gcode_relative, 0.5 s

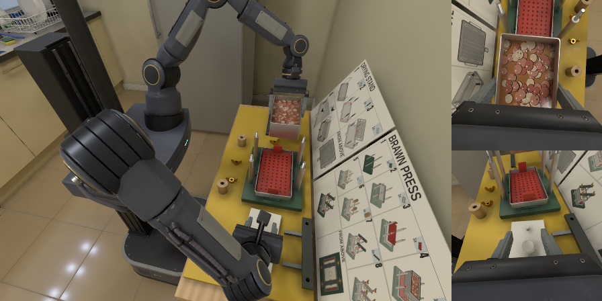R 509 -227 83, 5 81 -58, 100 -6 0, 54. L 538 200 155, 1 -42 -91, -100 -1 -1, 104. Base. Camera 514 -541 665, -20 69 -70, 97 24 -5

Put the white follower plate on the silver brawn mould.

T1 G91 G1 X-3.1 Y-21.4 Z1.1 A0.2 B0.1 C-0.8 S53.6
T2 G91 G1 X-10.8 Y-104.8 Z31.5 A-0.1 B0.1 C0.1 S94.0
